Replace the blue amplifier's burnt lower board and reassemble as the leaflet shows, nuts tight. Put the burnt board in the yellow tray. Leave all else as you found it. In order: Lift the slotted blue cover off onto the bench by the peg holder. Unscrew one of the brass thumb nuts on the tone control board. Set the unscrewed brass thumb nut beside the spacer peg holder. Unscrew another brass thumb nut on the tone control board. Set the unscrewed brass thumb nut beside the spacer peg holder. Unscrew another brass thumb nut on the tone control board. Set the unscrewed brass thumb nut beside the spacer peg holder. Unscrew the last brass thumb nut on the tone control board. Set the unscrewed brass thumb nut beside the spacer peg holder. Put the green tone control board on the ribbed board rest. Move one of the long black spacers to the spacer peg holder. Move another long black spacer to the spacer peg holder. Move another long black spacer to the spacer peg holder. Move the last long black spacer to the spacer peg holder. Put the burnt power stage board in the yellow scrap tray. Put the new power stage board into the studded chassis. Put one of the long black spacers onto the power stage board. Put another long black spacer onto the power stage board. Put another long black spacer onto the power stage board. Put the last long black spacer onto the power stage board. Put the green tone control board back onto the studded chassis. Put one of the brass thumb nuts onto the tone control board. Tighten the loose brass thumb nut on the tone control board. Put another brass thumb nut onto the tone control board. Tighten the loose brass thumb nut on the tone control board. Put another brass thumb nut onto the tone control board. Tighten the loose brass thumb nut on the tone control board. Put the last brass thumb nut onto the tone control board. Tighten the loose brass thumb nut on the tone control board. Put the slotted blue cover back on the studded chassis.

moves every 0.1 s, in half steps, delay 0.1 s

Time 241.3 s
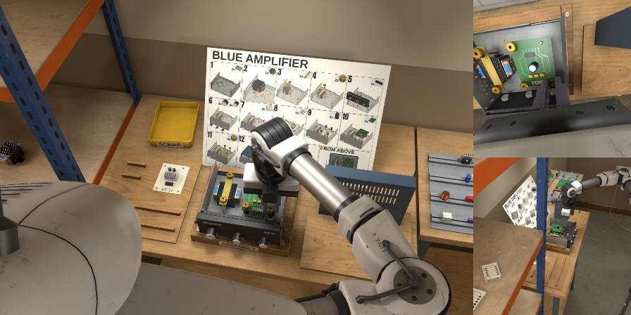C551 R509720396500600500600500499013e552655317

R498500500500536500500
R500500500500592500500e500500500
R500500500500616500500
R500500500500620502500
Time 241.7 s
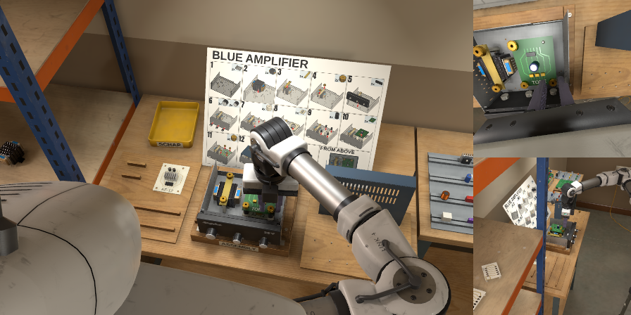C551 R509720396500600500600500492023e552655317

R500500500500620502500
R502500498498620500500
R500500500498618500500
R500500500500618500500
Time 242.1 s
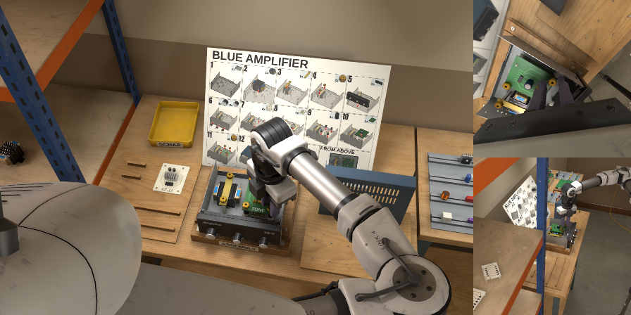C551 R509720396500600500546500411023e552653317

R500500500502620500500
R500500500502620500500
R500500500500620502500e500496498
R500500500500618502500
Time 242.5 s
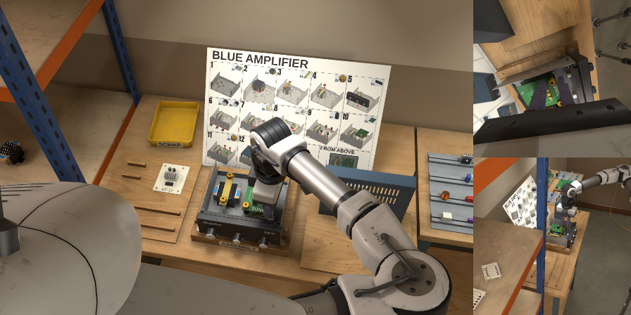C551 R509720396501600500459501409023e551650317

R500500500500618500500
R500500500500620500500
R500500500500620500500
R500500500500620502500
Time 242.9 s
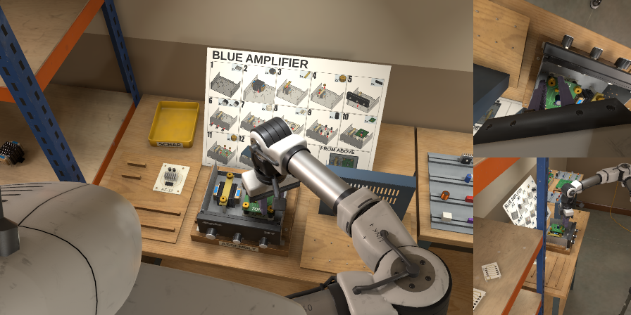C551 R509720396500600500407500464023e551648318

R500500500500618502500
R500500500500618500500
R500500500500620500500e496486502
R500500500500620500500
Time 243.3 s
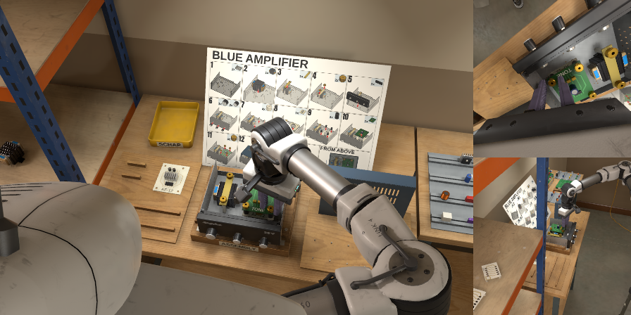C551 R509720396500600500420500560023e550644318

R500500500500620500500
R498500500500618502500
R500500500500618502500
R502500500500612500484e494484506
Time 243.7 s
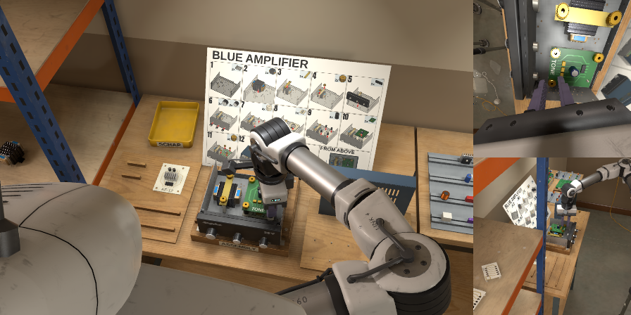C551 R509720396500600500497500600023e549640318

R500500500498578500500
hold
R500500500500464500500
R500500500502408500500
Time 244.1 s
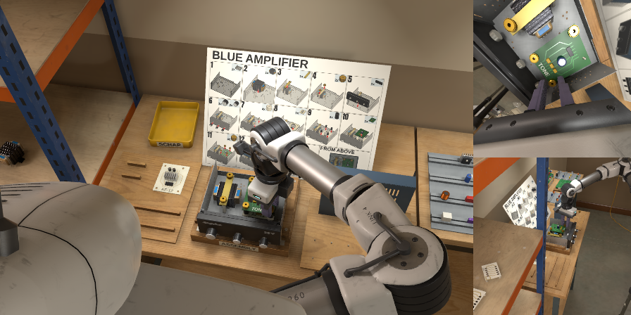C551 R509720396500600500552500586022e548637319

R500500500500386500500
R500500500500382500500
R500500500502380500500
R500500500502380500500
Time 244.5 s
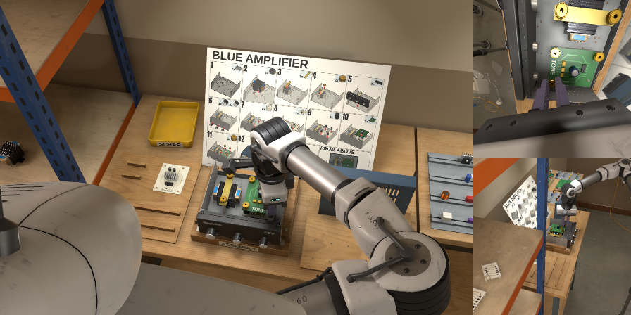C551 R509720396500600499477501597013e549641318

R500500502502380500500
R500500502502380500500
R500498502502382500500e506524494
R500500502502382500500
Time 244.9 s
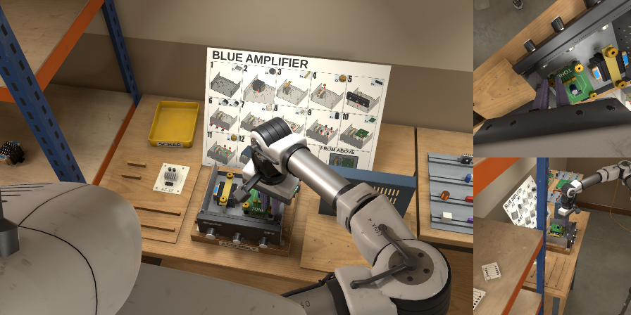C551 R509720396500600500415500552013e550645318

R500500502500380500500
R498500502500380500500
R498500502502380500500
R498500502502380500500
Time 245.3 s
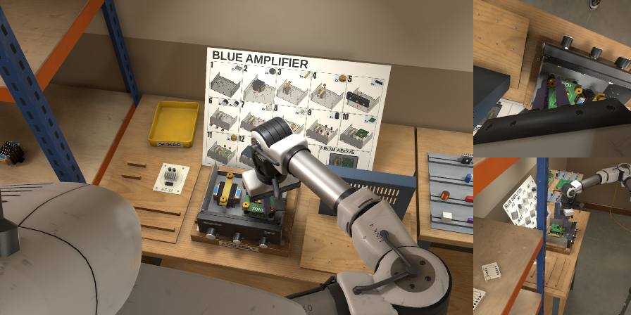C551 R509720396500600499410500456013e551648318

R498498502502380500500
R496498502500380500500
R496498500500380500500
R496498500502380500500
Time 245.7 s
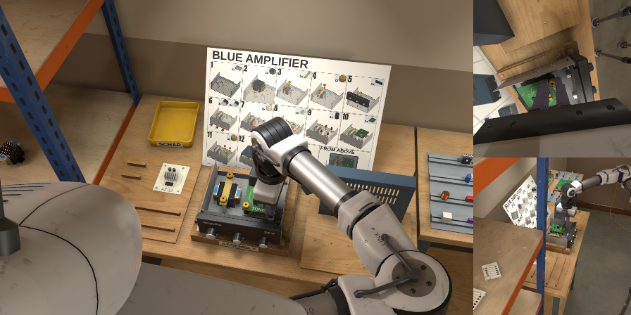C551 R509720396501600500479500402013e551651317

R498498502502382500500
R498500502500382500500
R498500500500380500500e502518500
R498500500500380500500
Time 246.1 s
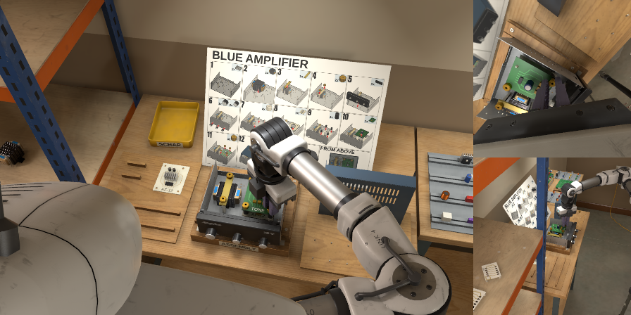C551 R509720396501600500563500422013e552653317

R498498500500380500500
R500498500500388500510
R500498500500422500509
R500498500500462500500
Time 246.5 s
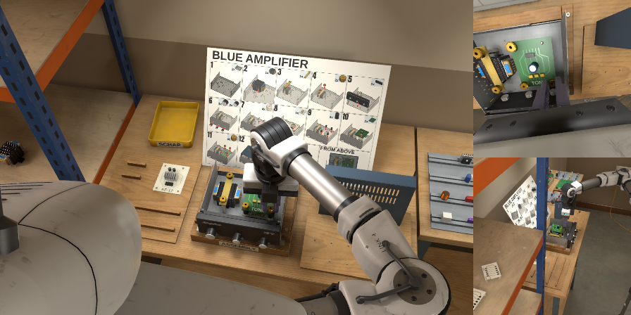C551 R509720396500600500600500499013e552655317

R500498500500486500500
hold
hold
hold
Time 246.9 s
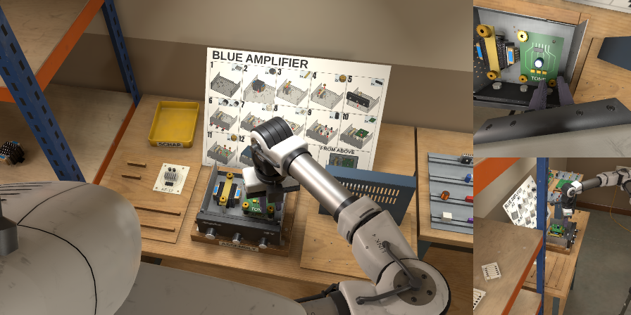C551 R509720396500600500599500517022e552656317

hold
R500502500500550500500
R500502500500600500500
R500500500500618500500
R500500500500620502500
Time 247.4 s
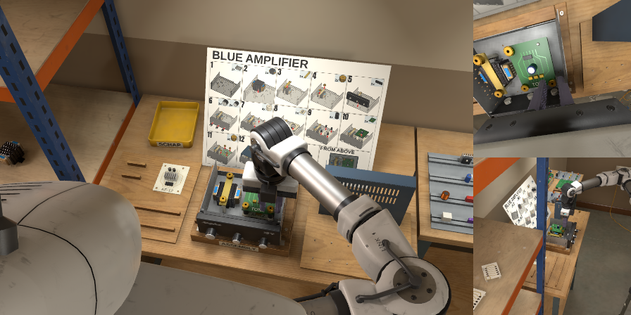C551 R509720396500600500595500470022e552655317

R500500500500620502500e500498498
R500500500500618500500
R500500500500618500500
R500500500500620502500
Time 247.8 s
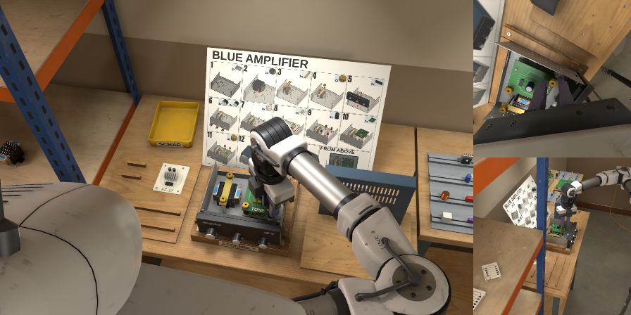C551 R509720396501600500536500407022e552653317

R500500500500620502500
R500498500500620500500
R500498500500620500500
R500500500500618502500
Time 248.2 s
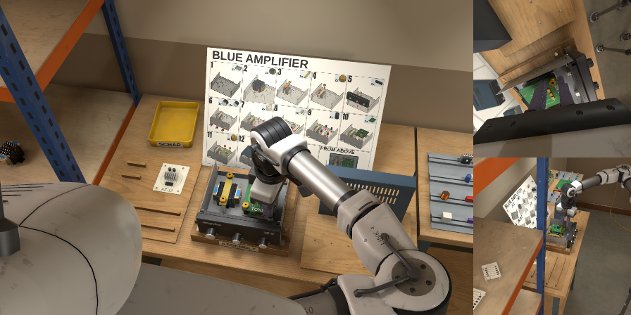C551 R509720396500600500449500414022e551650317

R500502500500618502500e500496498
R500500500500620500500
R500500500500620500500
R500500500500618500500
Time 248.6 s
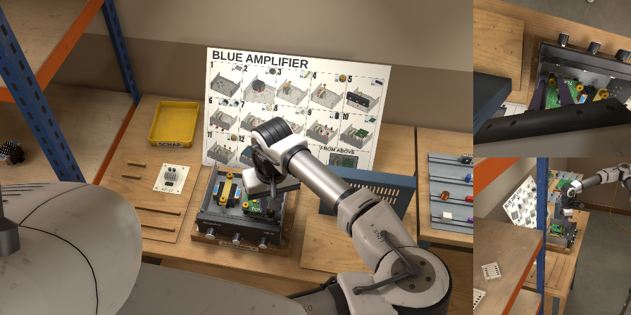C551 R509720396500600500403500475022e551648317

R500500500500618500500
R500500500500620500500
R500500500500620502500
R498500500500620502500
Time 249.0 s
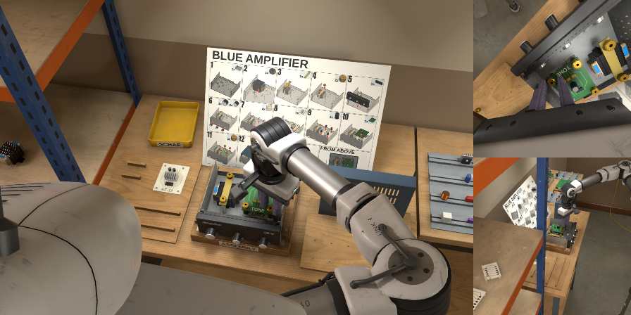C551 R509720396500600500428500569022e550644318

R500500500500620500500e496486502
R500500500500618500500
R500500498500618502500
R500500498500612502485
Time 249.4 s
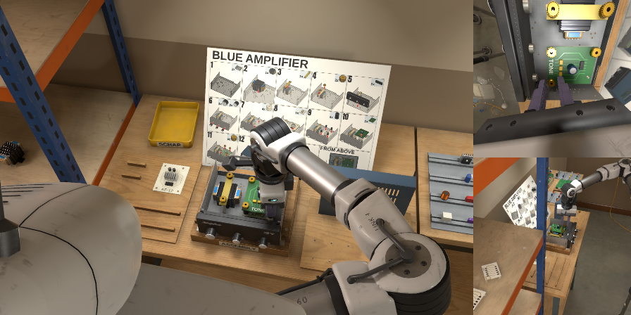C551 R509720396500600500509500600022e549640318

R500500500500578500500
hold
R500500500498464500500
R500500500500408500500
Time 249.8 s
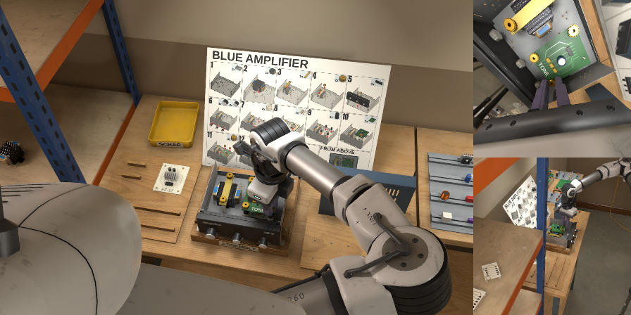C551 R509720396500600500552499586015e548637318

R500500500500384500500
R500500500500382500500
R500500500500382500500
R500500502500380500500e508526496
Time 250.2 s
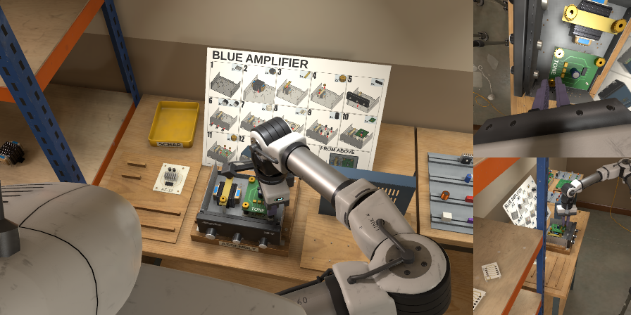C551 R509720396500600500467500594014e549641318

R500500502502380500500
R500500502502380500500
R500500502502380500500
R500500502502380500500
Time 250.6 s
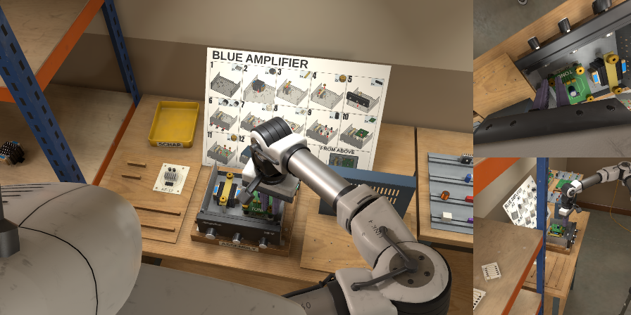C551 R509720396500600500405500532013e550645318

R500500502502382500500
R500500502502382500500
R500500502500380500500
R500500502500380498500
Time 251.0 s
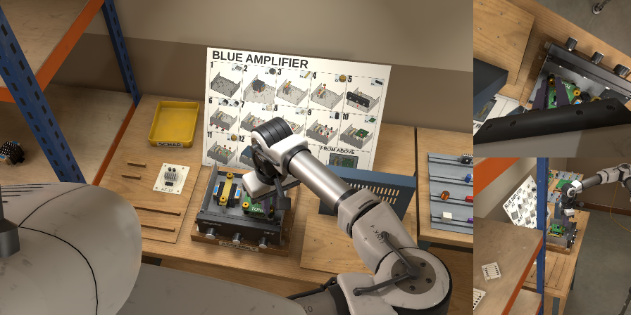C551 R509720396500600500410500456013e551648317

R500500502502380500500
R498500502502380500500
R498500502502382500500
R498500502500380500500
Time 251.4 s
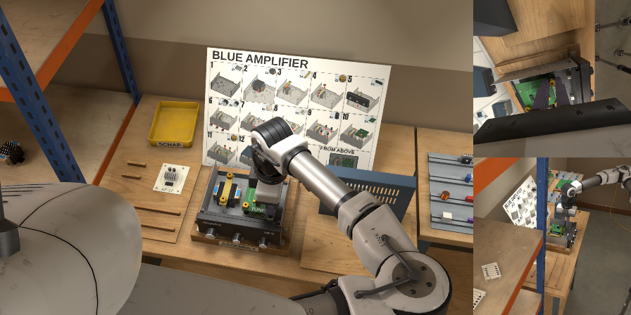C551 R509720396500600500479500402013e551651317

R498500500500380500500e502516500
R498500500500380500500
R498500500500380500500
R498500500500382500500
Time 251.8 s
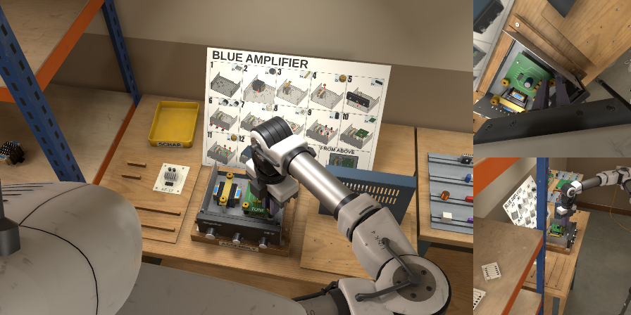C551 R509720396500600500572500430013e552654317

R500500500500382500500
R500500500500388500510
R500500500500422500509
hold
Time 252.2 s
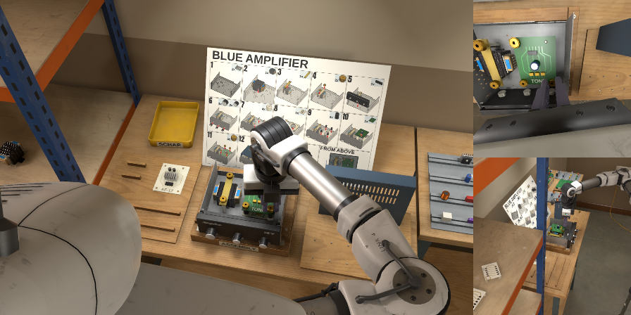C551 R509720396500600500600500506013e552655317

R500500500500536500500
R500500500500592500500
R500500500500614500500e500498500
R500500500500618500500
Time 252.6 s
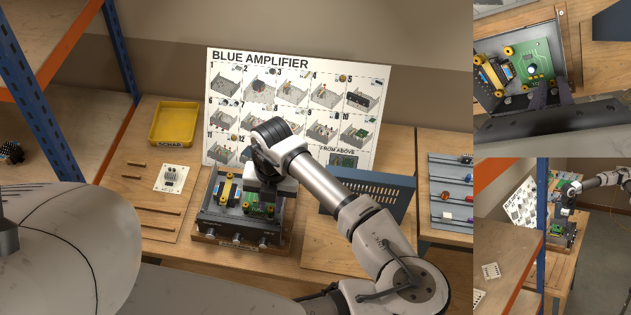C551 R509720396500600500598500480022e552654317

R500500500500620502500
R500500500500620502500
R500500500500620500500
R500500500500620500500
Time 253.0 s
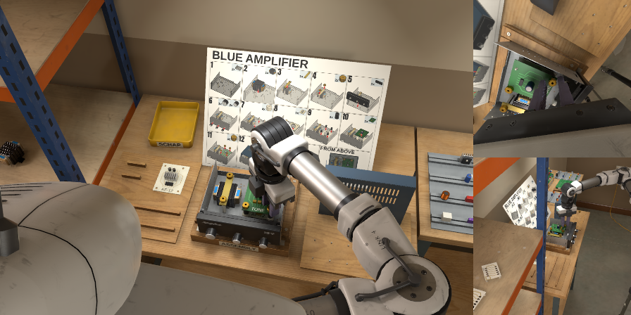C551 R509720396500600500536500407022e552653317

R500500500500618500500
R500500500500618500500
R500498500500620500500e500494498
R500500500500620502500
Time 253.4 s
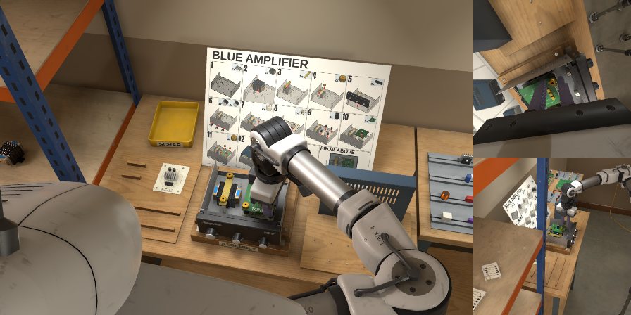C551 R509720396500600500449500414022e551650318

R500500500500620502500
R500500500500620500500
R500500500500618500500
R500500500500618500500
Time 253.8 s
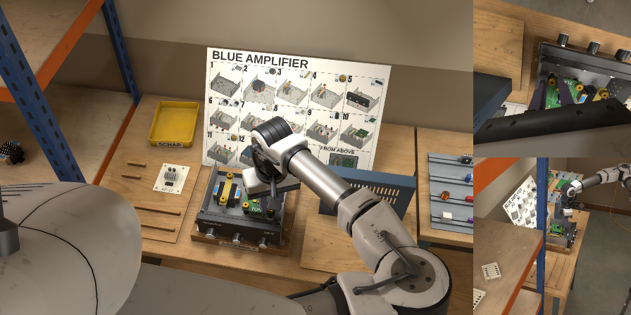C551 R509720396500600500401500486022e551648317

R500500500500620500500
R498500500500620500500
R500500500500618500500
R500500500500618502500e498488498
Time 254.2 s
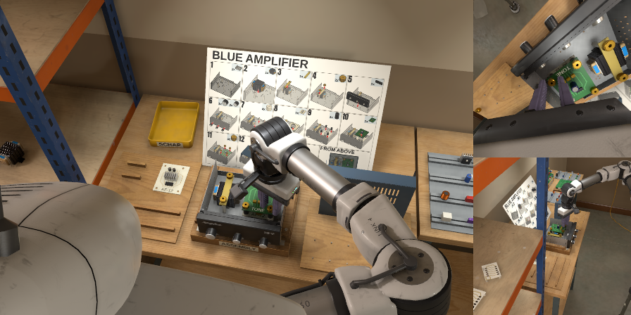C551 R509720396500600500428500569022e550644318

R500500500500620502500
R500500500500620500500
R500500500500620500500
R500500498500612500484
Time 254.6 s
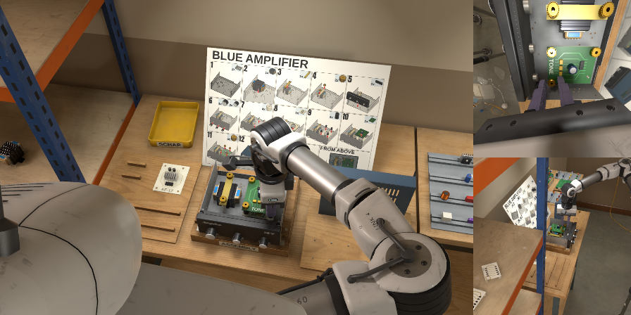C551 R509720396500600500509500600022e549640318

R500500500500576502500
R500500500500538502500
R500500500500514500500
hold
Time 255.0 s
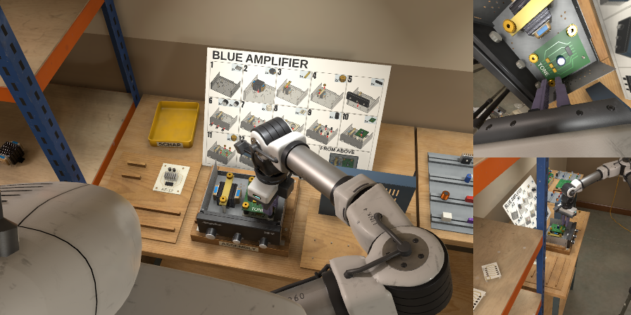C551 R509720396500600501555500584014e548637318

hold
R500500500500500500500
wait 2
R500500500500450500500e506518498
R500500500500400500500
R500500500500382500500
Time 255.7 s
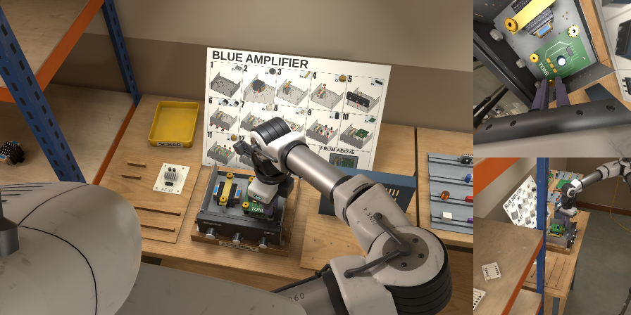C551 R509720396500600500551500586014e548638318

R500500500500382500500
R500500500500382498500
R500500500500380498500
R500500502500380500500
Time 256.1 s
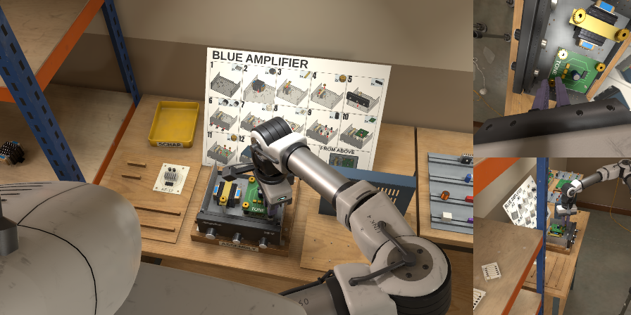C551 R509720396500600500456500590014e550642318

R500500502500380500500
R500500502502380500500e504524498
R500500502502380500500
R500500502502382500500
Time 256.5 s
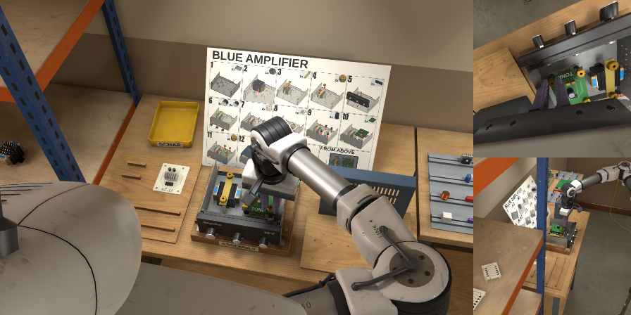C551 R509720396500600500402500521014e550646318

R500500502502382500500
R500500502500380500500
R498500502500380500500
R498500502502380500500
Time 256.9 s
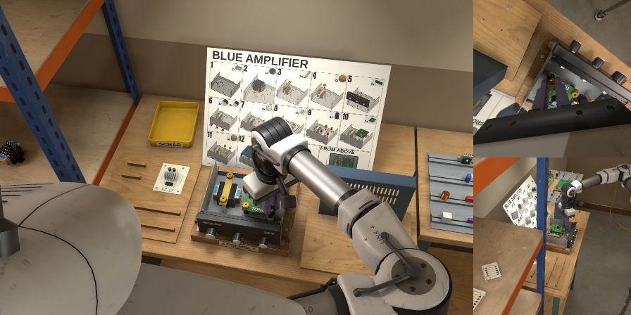C551 R509720396500600500422500437014e551649317

R498500502502380500500
R498500500500380500500
R498500500500380500500
R498500500500382500500
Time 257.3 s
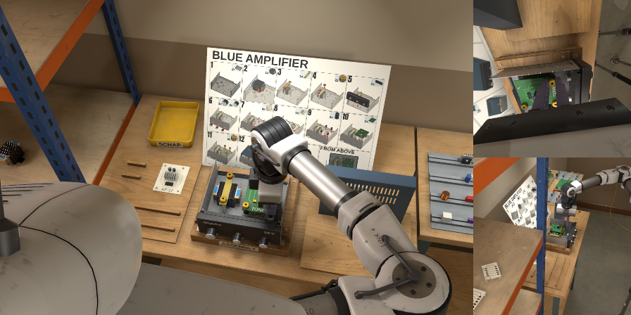C551 R509720396500600500501500400014e551652317

R498500500500382500500
R498500500500380500500e502518500
R498500500500380500500
R498500500500380500500
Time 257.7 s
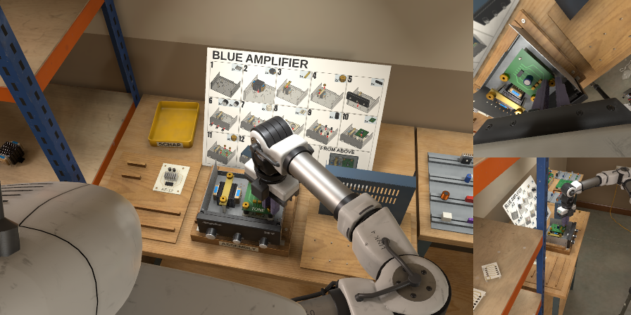C551 R509720396500600500579500439014e552654317

R498500500500388500510
R500500500500422500509
R500500500500470500500
R500500500500536500500
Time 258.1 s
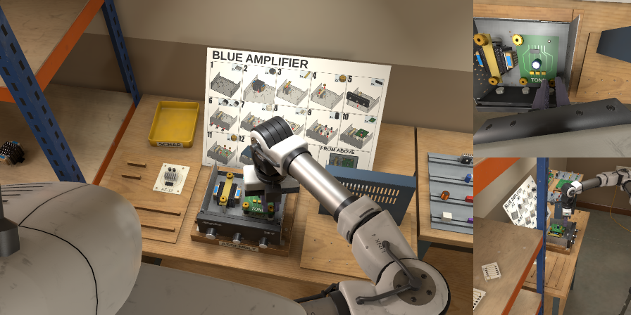C551 R509720396500600500600500507014e552656317

R500500500500592500500
R500500498500616500500
R500500500500618502500
R500500500500620502500
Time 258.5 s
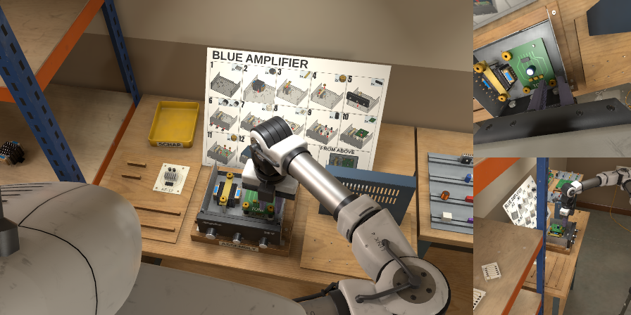C551 R509720396500600500591500459023e552654317

R500500500500620500500e500498500
R500500500500620500500
R500500500500618500500
R500500500500618500500
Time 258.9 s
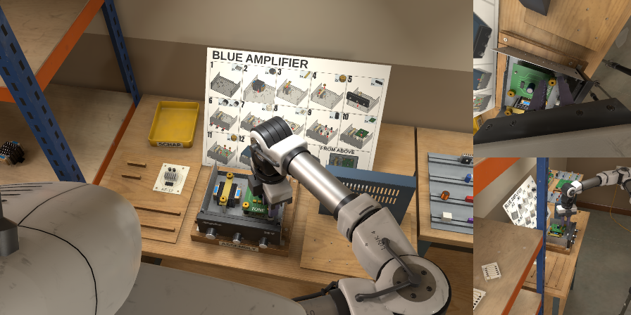C551 R509720396500600500536500407023e552653317

R500500500500620502500
R500500500500620502500
R500500500500620500500
R500500500500618500500
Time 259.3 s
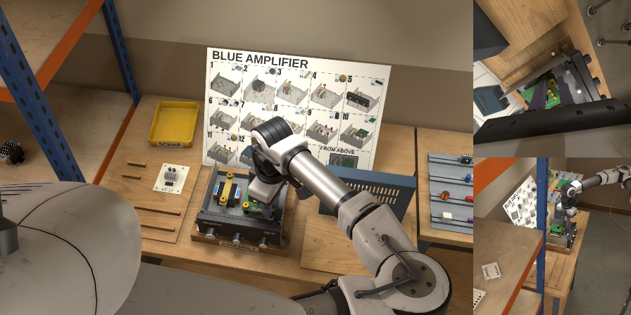C551 R509720396500600500440500420023e551650317

R500500500500618500500
R500500500500620500500
R500498500500620500500
R500500500500620502500e498490500
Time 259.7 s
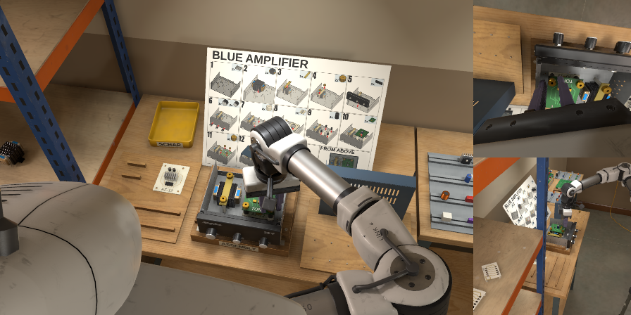C551 R509720396500600500400500497023e551647318

R500500500500620502500
R500500500500618500500
R500500500500618500500
R500500500500620500500
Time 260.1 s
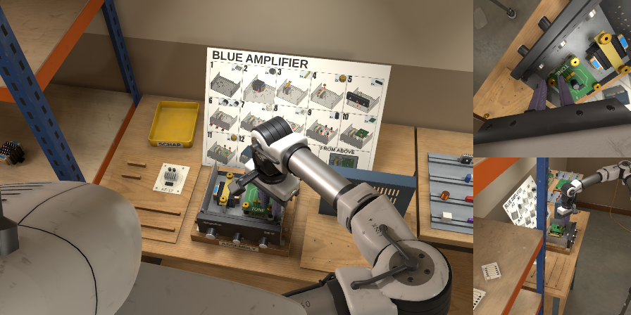C551 R509720396500600500436500577023e550643318

R500500500500620500500e496484502
R498500500500618502500
R500500500500612502484
R500500500500578500500
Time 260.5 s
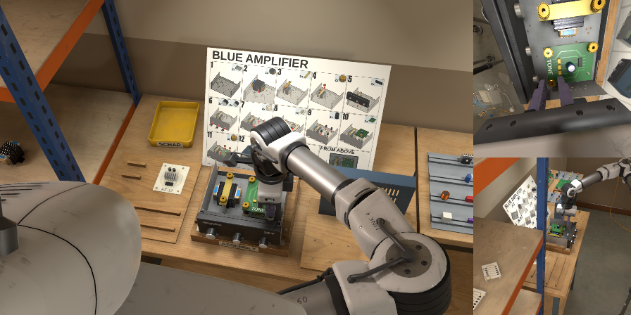C551 R509720396500600500509500600023e549640318

hold
R500500500498466500500
R500500500498414500500
R500500500500390500500
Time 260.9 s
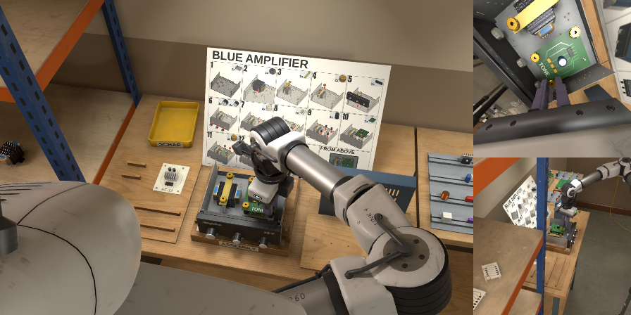C551 R509720396500600500542500591014e548638319

R502500500502386500500
R502500500502386500500e506526494
R502500500500386500500
R500500502502386498500
